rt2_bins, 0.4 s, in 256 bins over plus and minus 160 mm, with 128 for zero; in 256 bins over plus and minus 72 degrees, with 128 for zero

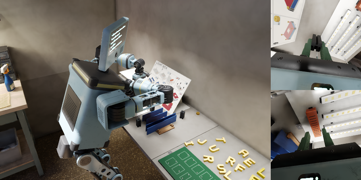R 335 36 923, 26 0 -97, 0 100 0, 38. L 483 197 976, 0 0 -100, -98 -19 0, 26. Base. Camera -341 -1061 1842, 46 73 -51, 85 -53 1

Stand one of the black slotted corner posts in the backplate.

0 128 128 128 128 128 128 167 101 181 146 128 127 113 254 128 128 128
